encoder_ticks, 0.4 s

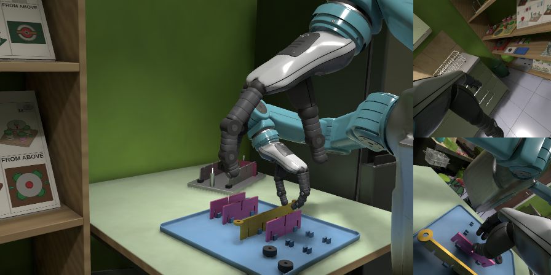R joints -42 56 69 130 124 -108 -87, 223 -387 81, -2 7 -100, -32 95 7, 18, tips 15 30 124, 22 63 125, 4 63 125. L joints 116 8 -60 94 61 -115 72, 542 6 294, 0 0 -100, -100 0 0, 96, tips 15 12 123, 21 -106 124, 4 -106 125. Torso joints 148. Base. Camera 809 391 400, -42 -89 -18, -91 42 3
1567,2688,2836,3532,3454,820,1057,18,15,30,124,22,63,125,4,63,125,3362,2140,1368,3120,2746,739,2868,96,15,12,123,21,-106,124,4,-106,125,148,0,0,2048

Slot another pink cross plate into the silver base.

1567,2677,2785,3528,3402,846,1021,18,15,30,124,22,63,125,4,63,125,3362,2139,1368,3120,2746,739,2868,96,15,12,123,21,-106,124,4,-106,125,148,0,0,2048
